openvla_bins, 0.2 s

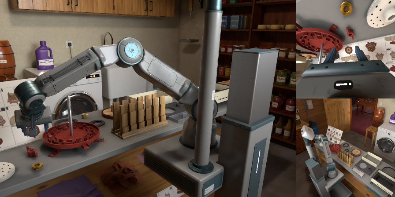R -423 120 900, -28 58 76, -89 13 -43, 60. Base. Camera 1265, 1 -96 -28

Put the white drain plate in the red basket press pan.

94 150 108 139 70 120 139 128 128 128
